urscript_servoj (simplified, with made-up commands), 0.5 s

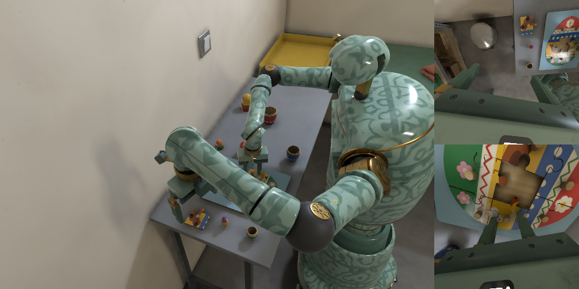R joints 105 7 -104 99 -119 90 -44, 446 27 32, 1 0 -100, 94 34 1, 42. L joints 151 57 -119 86 -113 128 130, 520 398 309, 0 -1 -100, -48 -88 1, 110. Torso joints 199. Base. Camera 301 809 939, 25 -69 -68, -96 -27 -8
right: servoj([1.8391, 0.1283, -1.8203, 1.7365, -2.0816, 1.5768, -0.7742])
right: rq_move(158)
left: servoj([2.6285, 1.0031, -2.0685, 1.4946, -1.9804, 2.2425, 2.2743])
left: rq_move(0)
set_torso([0.199])
set_base([0.000, 0.000, 0.0000])

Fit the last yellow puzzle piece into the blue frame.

right: servoj([1.8735, 0.1363, -1.8008, 1.7523, -2.0568, 1.5999, -0.7840])
left: servoj([2.5770, 0.9967, -2.0405, 1.5127, -1.9653, 2.1954, 2.3147])
left: rq_move(80)
set_base([0.000, 0.000, -0.0003])
